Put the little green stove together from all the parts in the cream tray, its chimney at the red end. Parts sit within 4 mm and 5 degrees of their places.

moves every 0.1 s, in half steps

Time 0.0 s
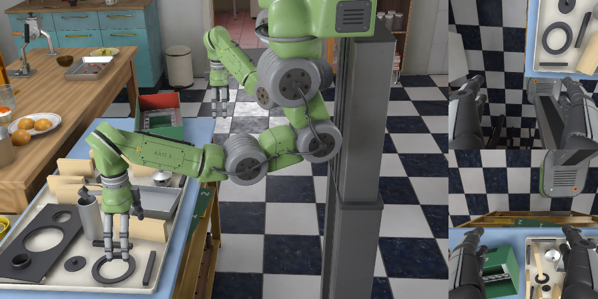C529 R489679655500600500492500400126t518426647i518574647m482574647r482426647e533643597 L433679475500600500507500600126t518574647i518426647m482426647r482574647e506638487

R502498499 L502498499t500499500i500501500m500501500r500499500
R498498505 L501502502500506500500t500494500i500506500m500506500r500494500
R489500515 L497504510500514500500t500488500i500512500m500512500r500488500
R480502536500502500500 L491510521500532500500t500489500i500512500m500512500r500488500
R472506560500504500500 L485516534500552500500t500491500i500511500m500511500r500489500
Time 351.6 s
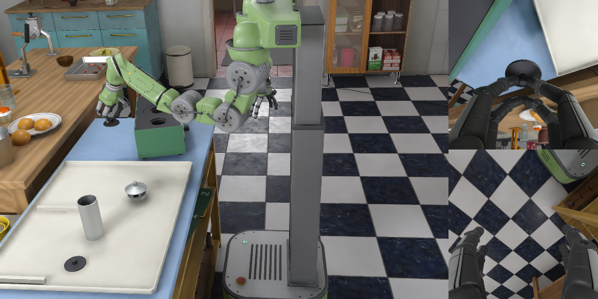C529 R539756807500600499424500436126t518426647i518574647m482574647r482426647e528688731 L376694684466591525440499420010t518512646i518486646m482494643r482506643e461668636

L574442584500530498500
L579442581500532498500
L581442577500532498500
L582444573500532498500
L583446569500530498500
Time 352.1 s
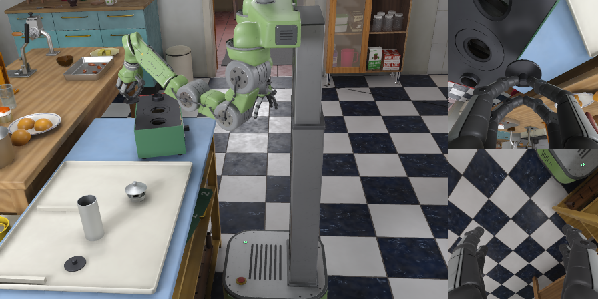C529 R539756807500600499424500436126t518426647i518574647m482574647r482426647e528688731 L396680705474591533420500439010t518512646i518486646m482494643r482506643e467661644

L586454564502530498500
L585470560502530500500
L574506547500526500500
L558542535500520498500
L535574518500512498500
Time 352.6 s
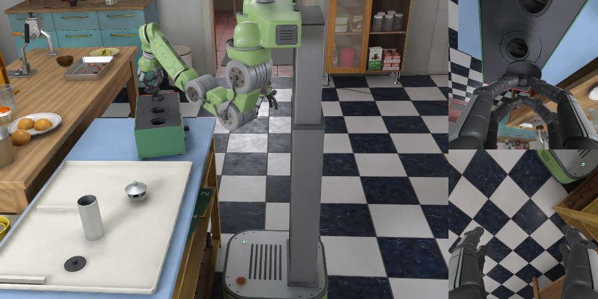C529 R539756807500600499424500436126t518426647i518574647m482574647r482426647e528688731 L416678719483591538409500459010t518512646i518486646m482494643r482506643e474661649

L517586508
L506576499500502500500
L502556498
L502532498
L502514498
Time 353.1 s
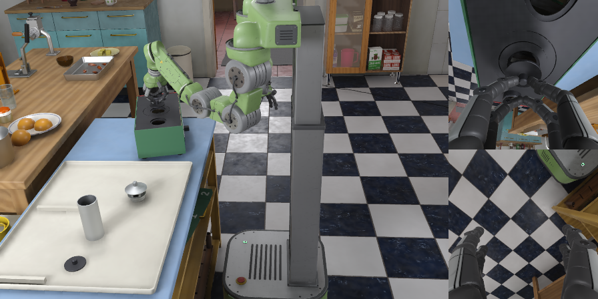C529 R539756807500600500424500436126t518426647i518574647m482574647r482426647e528688731 L418695721484591539408500462010t518512646i518486646m482494643r482506643e477671647

L503502497
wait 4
L502498498
hold
Lt500488495i500520491
hold
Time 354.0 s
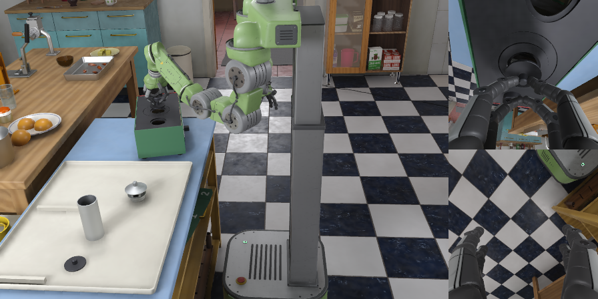C529 R539756807500600499424500436126t518426647i518574647m482574647r482426647e528688731 L418696721484591539408500462010t518512646i518486646m482494643r482506643e477672647

hold
L501506496
L501516496
L503524497
L502526498
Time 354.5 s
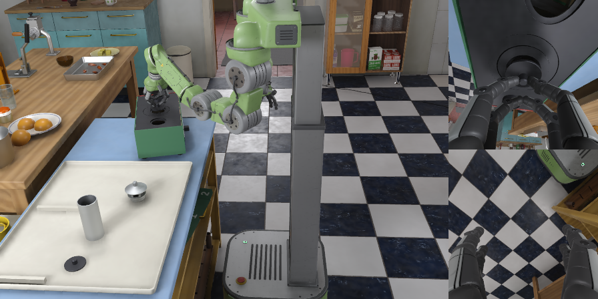C529 R539756807500600499424500436126t518426647i518574647m482574647r482426647e528688731 L418698720484591539408500462010t518513646i518487646m482494643r482506643e478674646

L502520498
L502510498
hold
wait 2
Lt500493498i500510496m500505498r500495498
Lt500501500i500501500m500501500r500499500
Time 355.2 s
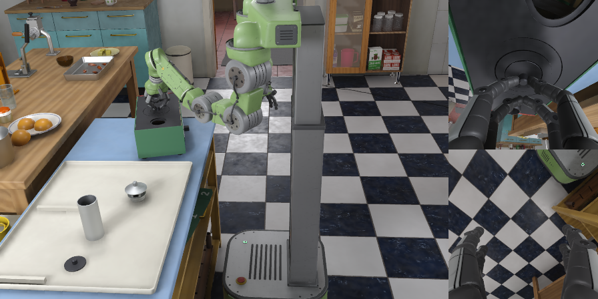C529 R539756807500600499424500436126t518426647i518574647m482574647r482426647e528688731 L418702721484591539408500462010t518513646i518487646m482494643r482506643e478675646

Li500499500m500499500r500501500
Lt500501500i500498500m500498500r500502500
Lt500501500i500498500m500498500r500502500
Lt500503500i500497500m500497500r500503500
Lt500507500i500494500m500491502r500510502
Li500494500m500489502r500511502
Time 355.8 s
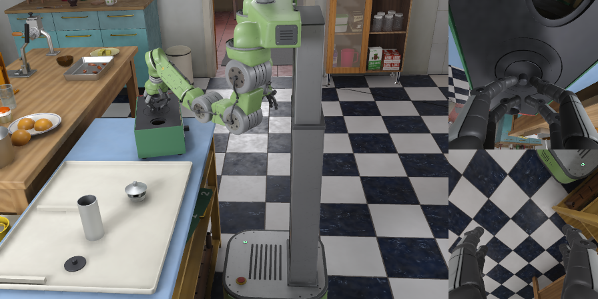C529 R539756807500600499424500436126t518426647i518574647m482574647r482426647e528688731 L418702721484591539408500462022t518519647i518481646m482487644r482513644e478675646

Lm500490502r500510502
Lm500493502r500507502
Lm500496501r500504501
hold
hold
Lr500501500
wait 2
L500486498t500501500i500498500m500499500r500501500
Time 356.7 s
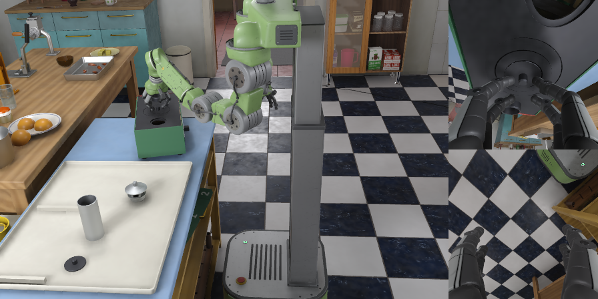C529 R539756807500600499424500436126t518426647i518574647m482574647r482426647e528688731 L418702721484591539408500462027t518522647i518478646m482478646r482522646e478675646

L501470496
L495444493502498500500i500499500
L485430484502496500500m500499500
L462440467500488500500
L440464448498480500500
